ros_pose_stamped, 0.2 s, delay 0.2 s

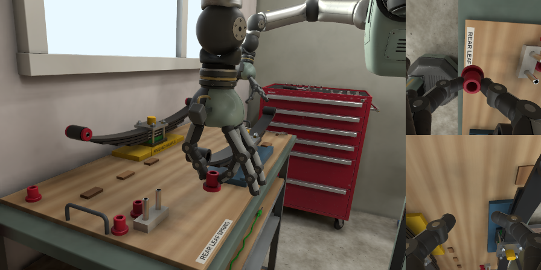R 539 -192 179, -1 30 -95, -100 0 1, 44, tips 0 -32 145, 23 102 129, 0 30 147, -23 102 129. L 359 523 149, 0 1 -100, 100 -1 0, 15, tips 0 16 145, 23 -81 144, 0 -17 146, -23 -80 145. Base. Camera 183 967 343, 39 -88 -26, -91 -42 5
right_pose: {position: {x: 0.5393, y: -0.1921, z: 0.1794}, orientation: {x: -0.698, y: 0.699, z: 0.112, w: 0.103}}
right_gripper: {position: 0.0438}
right_thumb: {thumb_x: 0.0000, thumb_y: -0.0317, thumb_z: 0.1448}
right_index: {index_x: 0.0230, index_y: 0.1024, index_z: 0.1290}
right_middle: {middle_x: 0.0000, middle_y: 0.0298, middle_z: 0.1465}
right_ring: {ring_x: -0.0230, ring_y: 0.1025, ring_z: 0.1294}
left_pose: {position: {x: 0.3589, y: 0.5234, z: 0.1495}, orientation: {x: -0.709, y: -0.705, z: -0.003, w: 0.005}}
left_gripper: {position: 0.0147}
left_thumb: {thumb_x: 0.0000, thumb_y: 0.0156, thumb_z: 0.1447}
left_index: {index_x: 0.0230, index_y: -0.0815, index_z: 0.1439}
left_middle: {middle_x: 0.0000, middle_y: -0.0168, middle_z: 0.1460}
left_ring: {ring_x: -0.0230, ring_y: -0.0803, ring_z: 0.1446}
base: {forward: 0.0000, left: 0.0000, turn_left: 0.000}

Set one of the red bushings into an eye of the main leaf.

right_pose: {position: {x: 0.5676, y: -0.0986, z: 0.1713}, orientation: {x: -0.678, y: 0.676, z: 0.204, w: 0.202}}
right_gripper: {position: 0.0443}
right_thumb: {thumb_x: 0.0000, thumb_y: -0.0312, thumb_z: 0.1448}
right_index: {index_x: 0.0230, index_y: 0.1025, index_z: 0.1289}
right_middle: {middle_x: 0.0000, middle_y: 0.0300, middle_z: 0.1465}
right_ring: {ring_x: -0.0230, ring_y: 0.1021, ring_z: 0.1300}
left_pose: {position: {x: 0.3728, y: 0.4915, z: 0.2010}, orientation: {x: -0.740, y: -0.672, z: 0.000, w: -0.022}}
left_gripper: {position: 0.0000}
left_thumb: {thumb_x: 0.0000, thumb_y: 0.0004, thumb_z: 0.1387}
left_index: {index_x: 0.0230, index_y: -0.0813, index_z: 0.1440}
left_middle: {middle_x: 0.0000, middle_y: 0.0058, middle_z: 0.1356}
left_ring: {ring_x: -0.0230, ring_y: -0.0802, ring_z: 0.1447}
base: {forward: 0.0000, left: 0.0001, turn_left: 0.000}
